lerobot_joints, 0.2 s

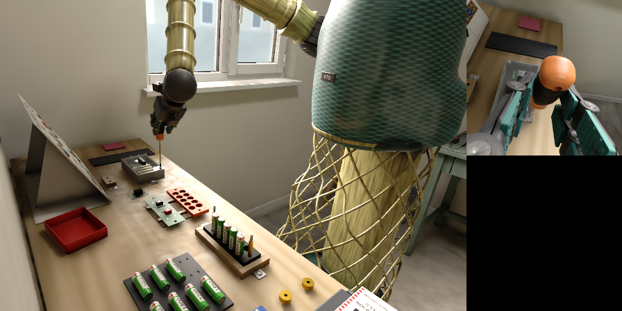R joints 117 16 38 109 -89 -88 -16, 681 -201 199, 7 -73 -68, -99 -11 1, 32. Torso joints 749. Base. Camera 872 729 484, -41 -83 -38, -91 42 6
{"j1.pos": 117.0, "j2.pos": 15.7, "j3.pos": 37.9, "j4.pos": 109.2, "j5.pos": -88.6, "j6.pos": -87.9, "j7.pos": -15.8, "grip.pos": 29, "t1.pos": 748.8, "forward.pos": 0.0, "left.pos": 0.0, "turn_left.pos": 0.0}

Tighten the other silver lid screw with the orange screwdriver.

{"j1.pos": 114.6, "j2.pos": 16.0, "j3.pos": 38.8, "j4.pos": 102.7, "j5.pos": -79.8, "j6.pos": -91.1, "j7.pos": -10.2, "grip.pos": 0, "t1.pos": 749.4, "forward.pos": 0.0, "left.pos": 0.0, "turn_left.pos": 0.0}
